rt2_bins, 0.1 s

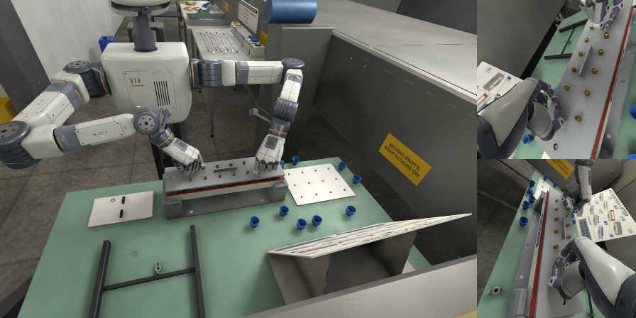R 399 100 126, 4 0 -100, 34 94 1, 0, tips 18 36 106, 19 55 108, 7 45 63, -10 43 56, -22 42 51. L 447 342 127, 4 -1 -100, -77 64 -3, 0, tips 19 -35 106, 21 -55 108, 6 -45 63, -10 -43 56, -22 -42 51. Base. Camera 990 97 690, -73 21 -65, 24 97 5

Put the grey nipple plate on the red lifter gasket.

0 128 128 125 128 128 128 255 128 128 128 128 128 128 128 128 128 128 128 128 128 128 128 128 128 125 128 128 128 255 128 128 128 128 128 128 128 128 128 128 128 128 128 128 128 128 128 128
